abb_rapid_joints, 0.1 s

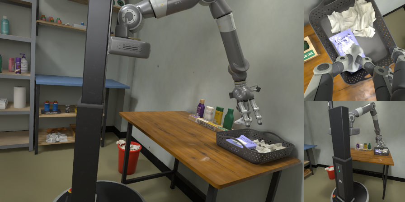R joints 18 60 6 91 -25 11 104, 713 -160 932, 33 -7 -94, -21 -98 0, 0, tips 0 -15 177, 30 95 177, 0 9 179, -30 94 176. Torso joints 968. Base. Camera -46 -1096 1162, 23 95 -19, 97 -21 13
MoveAbsJ [18.3,59.6,5.8,91.5,-24.9,11.4,103.8], vmax, fine, tool0;
g_MoveTo 0.5;
Set_thumb [0.0,-15.2,176.8];
Set_index [30.3,95.0,176.5];
Set_middle [0.0,8.6,178.7];
Set_ring [-30.3,94.4,176.4];
Set_torso [967.9];
Set_base [0.0,0.0,0.0];

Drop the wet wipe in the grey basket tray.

MoveAbsJ [17.6,66.1,4.8,83.2,-23.5,11.0,104.5], vmax, fine, tool0;
g_MoveTo 0.0;
Set_thumb [0.0,3.8,168.8];
Set_index [30.3,94.7,176.8];
Set_middle [0.0,-17.4,165.7];
Set_ring [-30.3,94.8,176.4];
